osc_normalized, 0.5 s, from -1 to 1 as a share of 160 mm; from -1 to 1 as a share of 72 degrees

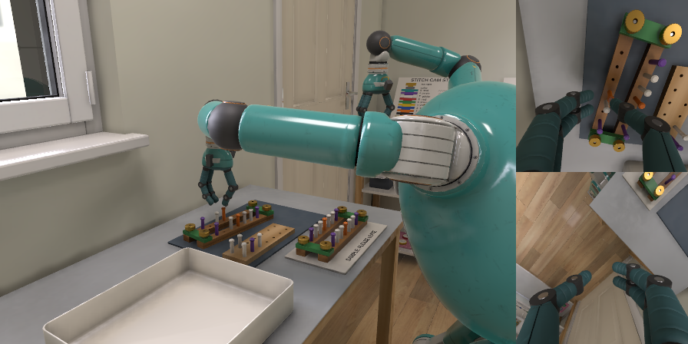R 349 -348 253, -1 -1 -100, 68 74 -1, 29, tips 0 -24 145, 12 23 147, -12 23 147. L 624 97 81, 0 1 -100, -100 -6 -1, 22, tips 0 20 146, 12 -20 147, -12 -19 147. Base. Camera -55 900 445, 54 -80 -27, -83 -56 -2

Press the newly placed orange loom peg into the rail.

[0.000, 0.000, 0.000, 0.000, 0.000, 0.000, 0.53, 0.000, 0.000, 0.000, 0.000, 0.000, 0.000, 0.000, 0.000, 0.000, 0.029, 0.016, -0.056, -0.001, 0.004, 0.000, 0.65, 0.000, 0.000, 0.000, 0.000, 0.000, 0.000, 0.000, 0.000, 0.000, 0.000, 0.000, 0.000]
